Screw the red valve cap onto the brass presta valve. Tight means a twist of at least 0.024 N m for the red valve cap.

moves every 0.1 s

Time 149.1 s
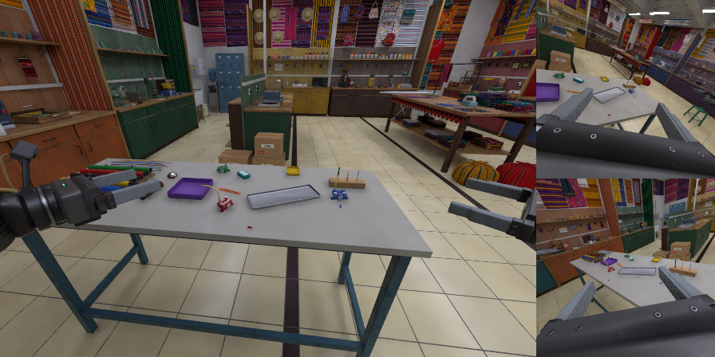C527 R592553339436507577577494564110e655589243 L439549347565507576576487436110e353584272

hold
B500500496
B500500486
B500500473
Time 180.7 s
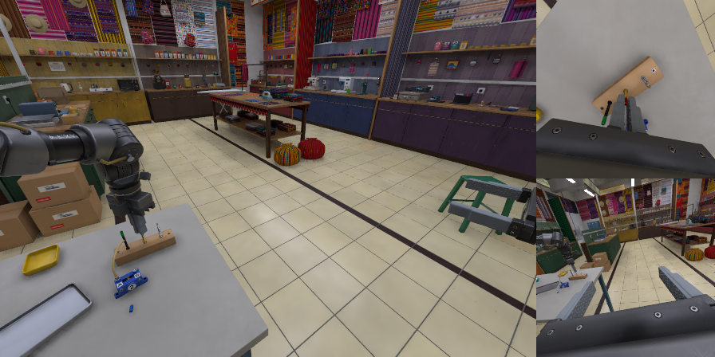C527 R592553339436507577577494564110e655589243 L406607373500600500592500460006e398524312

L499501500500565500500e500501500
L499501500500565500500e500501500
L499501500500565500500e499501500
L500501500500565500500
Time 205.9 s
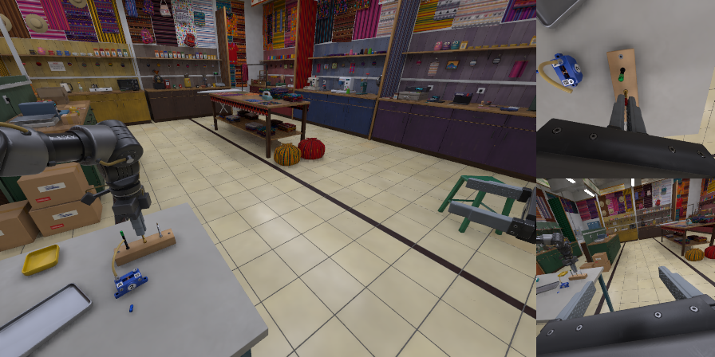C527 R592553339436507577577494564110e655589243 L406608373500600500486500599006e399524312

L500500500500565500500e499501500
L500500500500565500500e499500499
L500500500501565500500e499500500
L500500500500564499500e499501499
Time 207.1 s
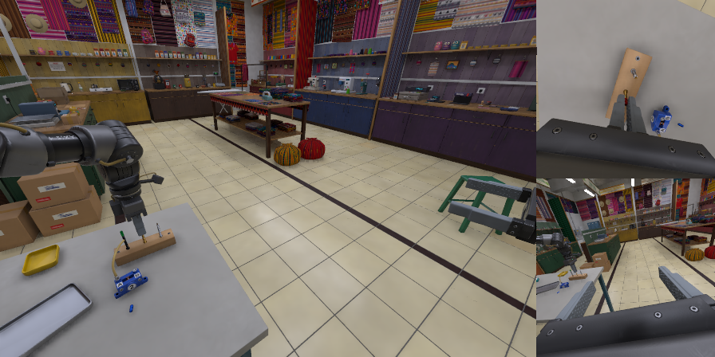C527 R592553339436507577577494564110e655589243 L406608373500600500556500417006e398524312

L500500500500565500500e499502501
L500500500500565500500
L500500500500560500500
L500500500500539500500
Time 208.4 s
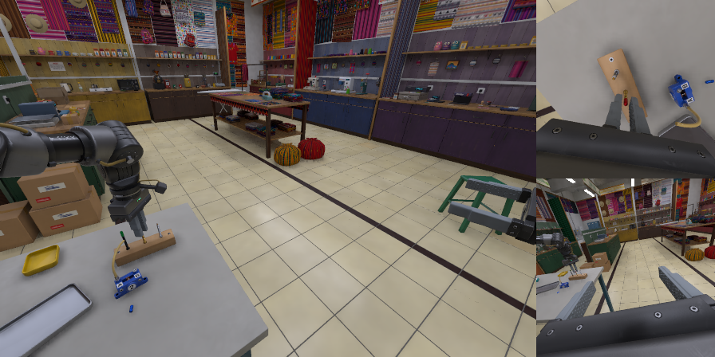C527 R592553339436507577577494564110e655589243 L406608373500600500510500401014e398525312

L500501499500437500500
L500500499500437500500e497508502
L499500500500436500500e499504501
L500499500500436500500e501501502
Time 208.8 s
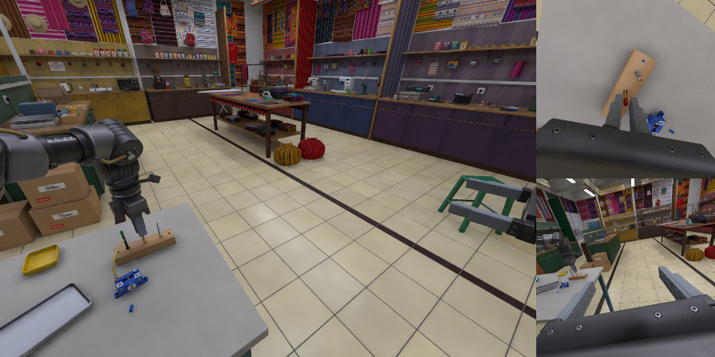C527 R592553339436507577577494564110e655589243 L406608373500600500583500445014e397528313

L500500500500436500500e501499501
L500500500500435500500e501499501
L500500500500436500500
L500500500500436500500e500501501
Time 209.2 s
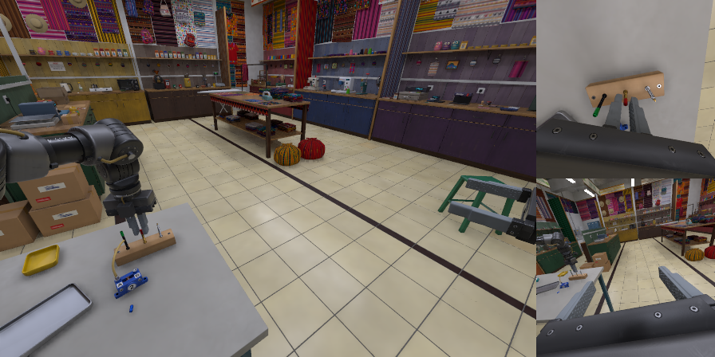C527 R592553339436507577577494564110e655589243 L406608374500600500595500530014e396529313

L500501499499436500500e502498500
L500500500499436500500
L500499500500436500500e500500500
L499500500500436500500e500497499
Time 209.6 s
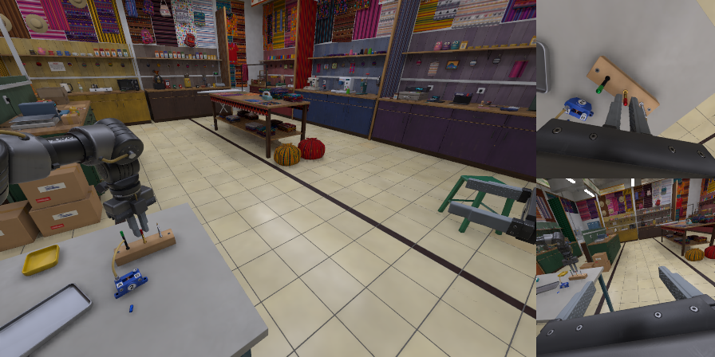C527 R592553339436507577577494564110e655589243 L406608373500600500538500593014e396529313

L500500499500435500500
L500500499500435500500e500500501
L500500500499435500500e501500500
L500500500499437500500e502498500
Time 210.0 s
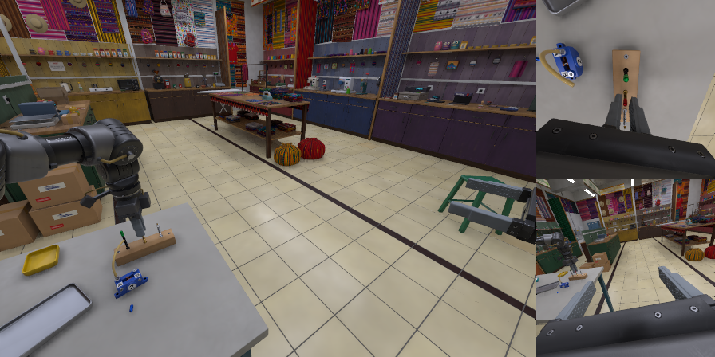C527 R592553339436507577577494564110e655589243 L406608373500600500451500587014e397528313

L500500500500437500500e500500500
L500500500500436500500e500500500
L500499500500435500500e500500500
L500499499499436500500e501500501
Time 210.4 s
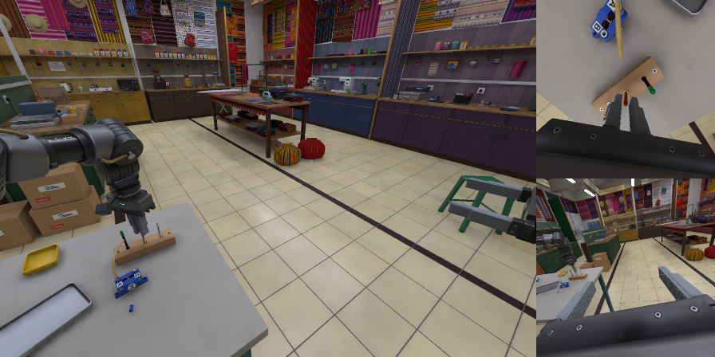C527 R592553339436507577577494564110e655589243 L407608373500600500402500518014e397528313

L500500499499436500500e500500500
L500501500500436500500
L499500500500440500500
L499500500500460500500
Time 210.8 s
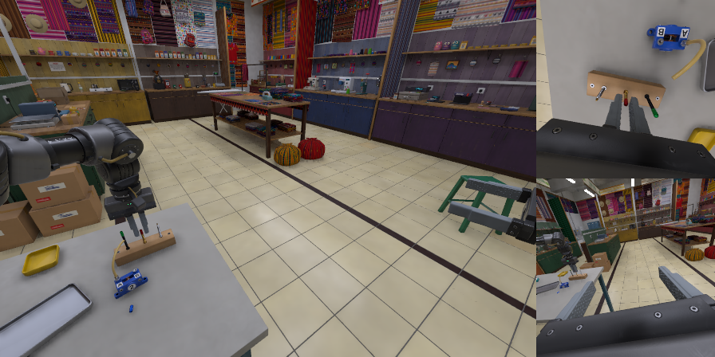C527 R592553339436507577577494564110e655589243 L406608373500600500423500436014e396530313

L500500500500483500500
hold
hold
hold
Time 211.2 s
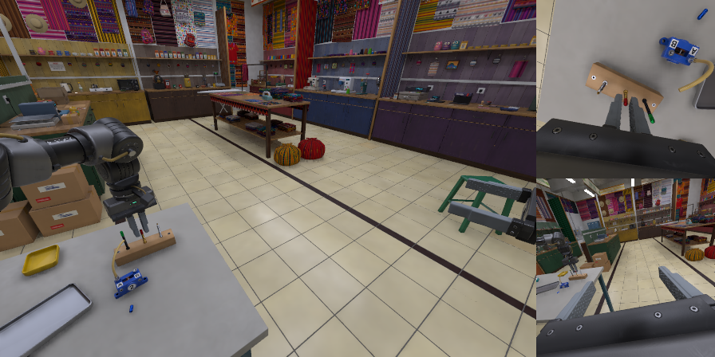C527 R592553339436507577577494564110e655589243 L406608373500600500434500425014e396531314

L499499500500502500486
L499499500500508500500
L500499500500529500500e503492498
L500500499500549500500
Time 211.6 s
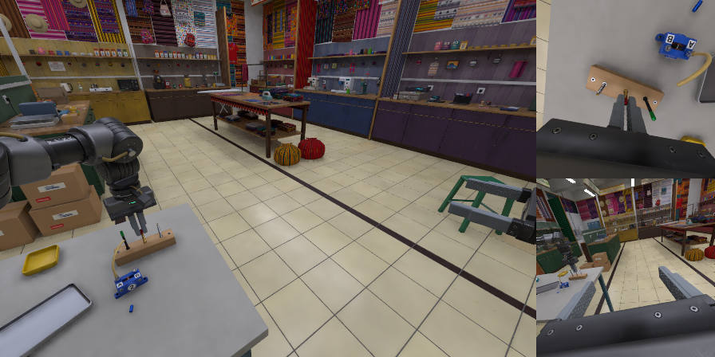C527 R592553339436507577577494564110e655589243 L406608373500600500423500437006e396530313

L500500499500562500500
L500500499500564500500e505487498
L500500499500565500500
L500500499500565500500e503492498
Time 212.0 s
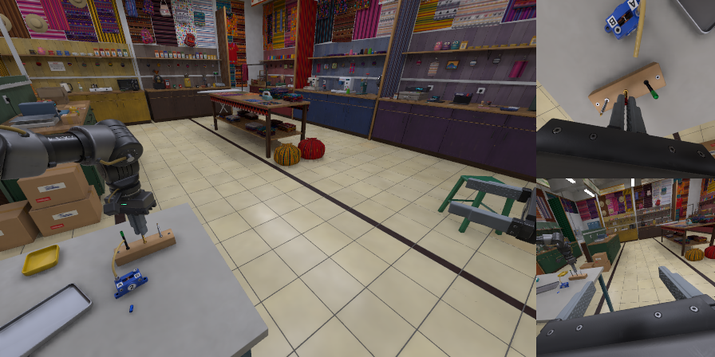C527 R592553339436507577577494564110e655589243 L406608374501600500402500519006e398525312

L500500499500564500500e501499500
L500500499500564500500e501501501
L500500499500564500500e500501500
L499500499500565500500
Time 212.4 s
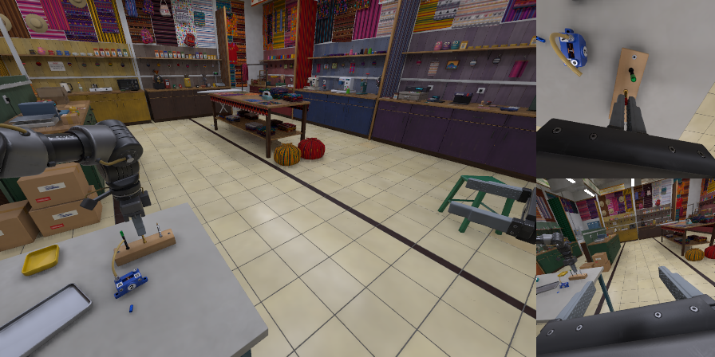C527 R592553339436507577577494564110e655589243 L407608373500600500453500588006e398525312

L499500500500565500500e500499499
L499500500500565500500e499502500
L499500500501565500500e499502501
L499500500501564500500e499499499
